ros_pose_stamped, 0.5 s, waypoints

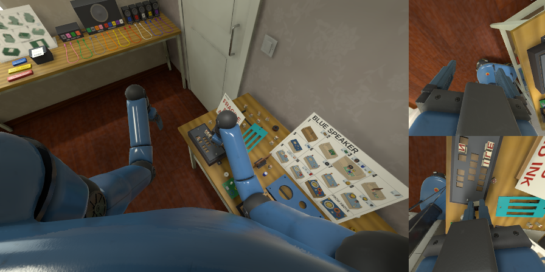R 477 4 885, 9 5 -99, 90 -43 6, 13. L 521 368 886, 0 0 -100, 0 -100 0, 94. Base. Camera 97 12 1586, 50 9 -86, 17 -98 0
right_pose: {position: {x: 0.4771, y: 0.0041, z: 0.8845}, orientation: {x: 0.844, y: 0.534, z: 0.053, w: 0.003}}
right_gripper: {position: 0.0132}
left_pose: {position: {x: 0.5212, y: 0.3681, z: 0.8862}, orientation: {x: -1.000, y: 0.000, z: 0.000, w: 0.000}}
left_gripper: {position: 0.0940}
base: {forward: 0.0000, left: 0.0000, turn_left: 0.000}

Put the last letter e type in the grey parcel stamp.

right_pose: {position: {x: 0.5105, y: 0.0667, z: 0.8689}, orientation: {x: 0.928, y: 0.363, z: 0.084, w: 0.022}}
right_gripper: {position: 0.0112}
left_pose: {position: {x: 0.5213, y: 0.3681, z: 0.8861}, orientation: {x: -1.000, y: 0.000, z: 0.000, w: 0.000}}
